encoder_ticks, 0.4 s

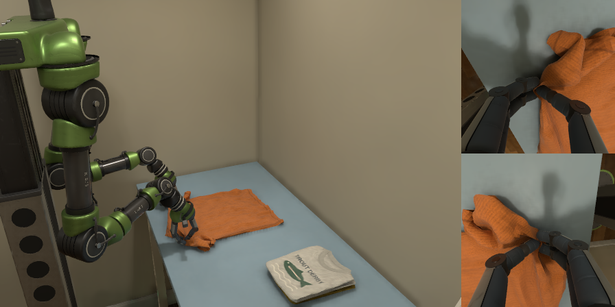R joints -43 -16 110 -29 -66 -130, 357 -33 821, 0 0 -100, -100 3 0, 0, tips 0 -6 142, 12 6 144, -12 6 144. L joints 15 -26 117 25 -59 139, 355 252 821, 0 0 -100, 94 -34 0, 0, tips 0 6 142, 12 -6 145, -12 -7 145. Torso joints 688. Base. Camera 111 -1264 1693, 31 87 -39, 94 -35 -3
1564,1870,3296,1713,1296,566,0,0,-6,142,12,6,144,-12,6,144,2217,1758,3376,2336,1375,3624,0,0,6,142,12,-6,145,-12,-7,145,688,0,0,2048

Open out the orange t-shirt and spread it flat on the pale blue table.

1564,1869,3289,1712,1303,570,0,0,12,132,12,-9,137,-12,-10,136,2218,1755,3371,2340,1385,3617,0,0,-13,131,12,11,136,-12,9,136,688,0,0,2048
